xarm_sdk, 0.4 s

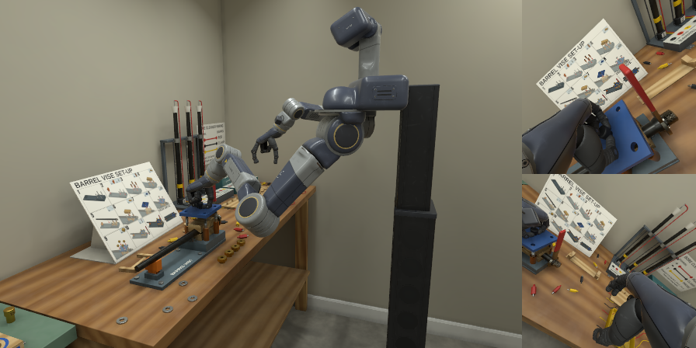R 443 -184 275, 0 -1 -100, 100 0 0, 69, tips 15 5 125, 24 89 126, 6 89 126, -10 40 66, -21 39 59. L 583 111 139, 7 0 -100, -100 0 -7, 4, tips 17 -32 107, 19 -57 109, 6 -45 63, -10 -43 56, -22 -42 51. Base. Camera -58 1120 501, 37 -91 -20, -93 -37 -2
right.set_servo_cartesian([443.0, -184.2, 274.8, 179.9, 0.3, 89.8])
right.set_gripper_position(610)
right.move_thumb(14.9, 5.0, 124.6)
right.move_index(24.0, 88.9, 125.8)
right.move_middle(6.2, 89.0, 125.8)
right.move_ring(-9.8, 40.0, 65.9)
right.move_little(-21.1, 39.2, 59.4)
left.set_servo_cartesian([583.1, 111.5, 138.5, -176.0, 0.2, -90.2])
left.set_gripper_position(33)
left.move_thumb(17.5, -32.4, 107.1)
left.move_index(18.6, -57.0, 109.4)
left.move_middle(6.3, -45.3, 62.5)
left.move_ring(-9.8, -43.0, 55.5)
left.move_little(-21.8, -41.8, 51.0)
base.move(0.0, 0.0, 0.0)

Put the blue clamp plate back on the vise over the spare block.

right.set_servo_cartesian([442.6, -184.3, 275.0, 179.8, 0.3, 89.8])
right.move_thumb(14.9, 5.3, 124.6)
right.move_index(24.1, 88.7, 125.8)
right.move_middle(6.2, 89.1, 125.8)
right.move_ring(-9.8, 39.9, 65.8)
right.move_little(-20.8, 39.3, 59.4)
left.set_servo_cartesian([582.5, 110.6, 136.9, -176.1, 0.2, -89.4])
left.set_gripper_position(0)
left.move_thumb(16.3, -48.3, 95.2)
left.move_index(23.7, -33.9, 90.4)
left.move_middle(6.3, -45.4, 62.5)
left.move_ring(-9.9, -43.2, 55.2)
left.move_little(-21.1, -41.0, 51.8)
base.move(0.0, -0.1, 0.0)
